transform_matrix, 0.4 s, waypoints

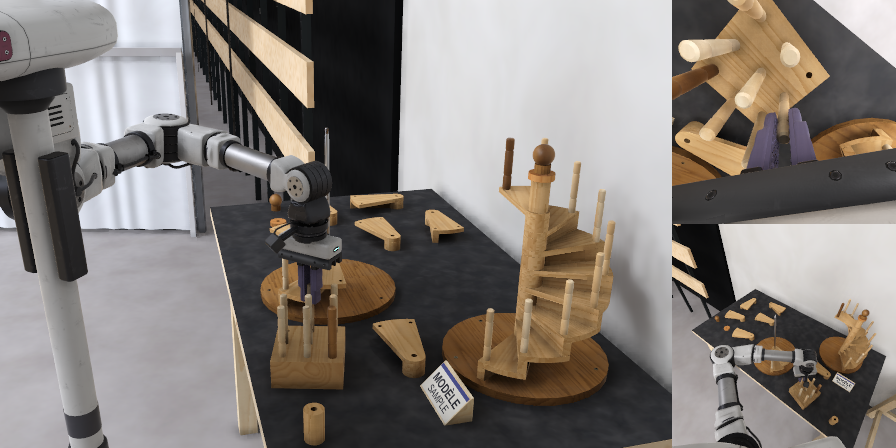R 547 -308 133, 0 0 -100, 7 100 0, 12. Base. Camera -509 -901 746, 83 42 -36, 45 -89 0
matrix: -0.998 0.071 0.003 0.547 0.071 0.998 0.003 -0.308 -0.003 0.004 -1.000 0.133; gripper: 0.012
base: 0.000 0.000 0.000

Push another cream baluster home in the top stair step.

matrix: -1.000 0.027 0.003 0.553 0.027 1.000 0.004 -0.304 -0.003 0.004 -1.000 0.198; gripper: 0.000
